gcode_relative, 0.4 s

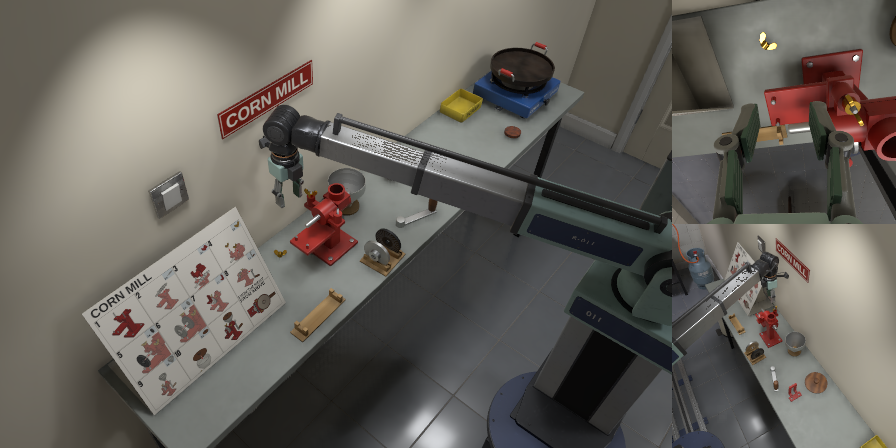R 337 -816 232, -1 0 -100, -99 14 1, 44. Base. Camera 1062 -35 1275, -51 -44 -74, -65 76 0

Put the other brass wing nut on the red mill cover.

G91 G1 X11.2 Y-14.8 Z-79.8 A-0.1 B-0.4 C-20.8 S47.3
